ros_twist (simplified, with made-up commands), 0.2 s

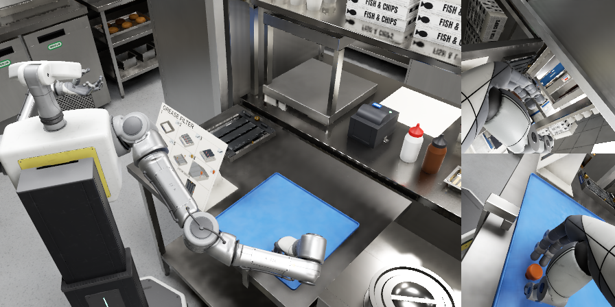R -272 -631 901, 0 0 -100, 96 27 0, 34, tips 14 26 134, 25 76 135, 7 76 135, -11 43 71. L 700 -57 1210, -7 -78 63, 2 63 78, 50, tips 13 -17 134, 26 -84 135, 7 -84 135, -11 -44 71. Base. Camera -1048 -313 2113, 75 -15 -65, -23 -97 -5

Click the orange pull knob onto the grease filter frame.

right_twist: {linear: {x: 0.000, y: -0.001, z: -0.002}, angular: {x: 0.00, y: 0.00, z: 0.00}}
right_gripper: {position: 0.027}
right_thumb: {thumb_x: 0.003, thumb_y: 0.022, thumb_z: 0.000}
right_index: {index_x: 0.000, index_y: -0.025, index_z: 0.000}
right_middle: {middle_x: 0.000, middle_y: -0.025, middle_z: 0.000}
right_ring: {ring_x: 0.000, ring_y: 0.000, ring_z: 0.000}
left_twist: {linear: {x: 0.000, y: 0.000, z: 0.000}, angular: {x: 0.00, y: 0.00, z: 0.00}}
left_gripper: {position: 0.050}
left_thumb: {thumb_x: 0.000, thumb_y: 0.000, thumb_z: 0.000}
left_index: {index_x: 0.000, index_y: 0.000, index_z: 0.000}
left_middle: {middle_x: 0.000, middle_y: 0.000, middle_z: 0.000}
left_ring: {ring_x: 0.000, ring_y: 0.000, ring_z: 0.000}
cmd_vel: {linear: {x: 0.000, y: 0.000}, angular: {z: 0.00}}
